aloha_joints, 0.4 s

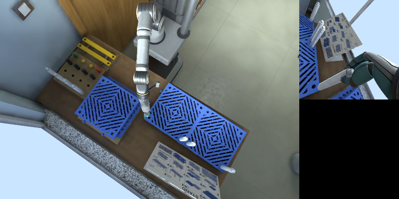R joints -8 22 21 84 1 33 -14, 547 269 254, 9 6 -99, 79 61 11, 17, tips 12 24 104, 17 53 105, 3 54 105. Torso joints 503. Base. Camera 675 377 1264, -18 -13 -98, -55 83 -1
[-0.140, 0.391, 0.375, 1.458, 0.019, 0.577, -0.239, 0.22, 0.012, 0.024, 0.104, 0.017, 0.053, 0.105, 0.003, 0.054, 0.105, 0.503, 0.000, 0.000, 0.000]

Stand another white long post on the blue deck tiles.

[-0.155, 0.460, 0.385, 1.536, 0.013, 0.429, -0.257, 0.02, 0.015, 0.046, 0.096, 0.017, 0.039, 0.100, 0.004, 0.046, 0.102, 0.504, 0.000, 0.000, 0.000]
